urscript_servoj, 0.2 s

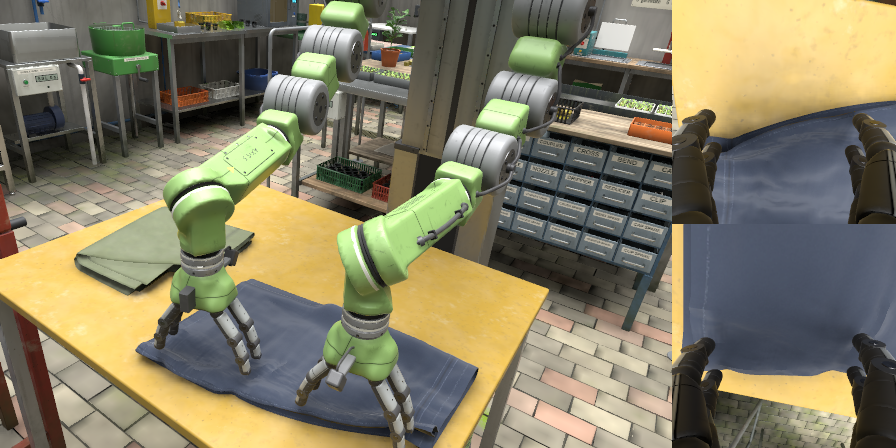R joints -12 45 9 30 149 101 55, 645 -74 47, 0 0 -100, -28 96 0, 126, tips 18 -74 146, 18 74 147, -18 74 147, -18 -74 147. L joints -2 22 34 33 145 108 -116, 611 177 46, 0 0 -100, 11 -99 0, 126, tips 18 74 147, 18 -74 147, -18 -74 147, -18 74 147. Torso joints 773. Base. Camera 1070 405 593, -76 -47 -45, -56 83 7
servoj([-0.2144, 0.7796, 0.1635, 0.5185, 2.5997, 1.7587, 0.9622]) # right
rq_move(0) # right
set_thumb([0.018, -0.074, 0.146]) # right
set_index([0.018, 0.074, 0.147]) # right
set_middle([-0.018, 0.074, 0.147]) # right
set_ring([-0.018, -0.074, 0.147]) # right
servoj([-0.0399, 0.3864, 0.5965, 0.5738, 2.5362, 1.8883, -2.0214]) # left
rq_move(0) # left
set_thumb([0.018, 0.074, 0.147]) # left
set_index([0.018, -0.074, 0.147]) # left
set_middle([-0.018, -0.074, 0.147]) # left
set_ring([-0.018, 0.074, 0.147]) # left
set_torso([0.773])
set_base([0.000, 0.000, 0.0000])

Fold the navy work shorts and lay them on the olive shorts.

servoj([-0.2155, 0.7403, 0.2258, 0.5494, 2.5650, 1.8347, 0.9286]) # right
set_thumb([0.018, -0.075, 0.147]) # right
servoj([-0.0421, 0.3787, 0.6363, 0.5772, 2.5102, 1.9393, -2.0443]) # left
set_base([0.000, 0.000, 0.0001])
